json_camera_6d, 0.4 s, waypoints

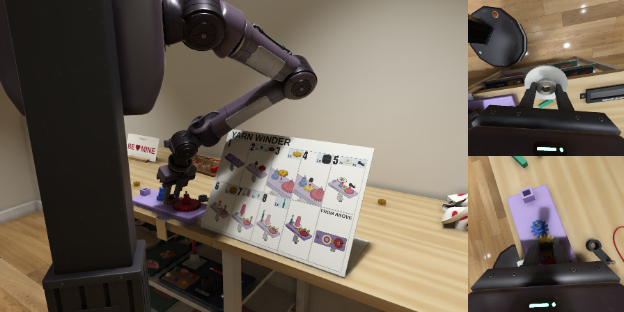R -201 124 1121, -28 75 60, 77 -20 60, 27. L -509 31 1161, 1 96 28, -65 -21 73, 38. Base. Camera 482, -2 -96 -28
{"right": {"position": [-0.201, 0.124, 1.121], "rotation": [-0.570, -0.637, 0.520, 0.772, -0.199, 0.603], "gripper": 0.027}, "left": {"position": [-0.509, 0.031, 1.161], "rotation": [-0.761, 0.195, -0.619, -0.649, -0.208, 0.732], "gripper": 0.038}, "base": [0.000, 0.000, 0.000]}

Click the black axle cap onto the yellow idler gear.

{"right": {"position": [-0.201, 0.118, 1.117], "rotation": [-0.572, -0.633, 0.522, 0.771, -0.198, 0.605], "gripper": 0.028}, "left": {"position": [-0.509, 0.031, 1.161], "rotation": [-0.760, 0.194, -0.620, -0.649, -0.208, 0.732], "gripper": 0.028}, "base": [0.000, 0.000, 0.000]}
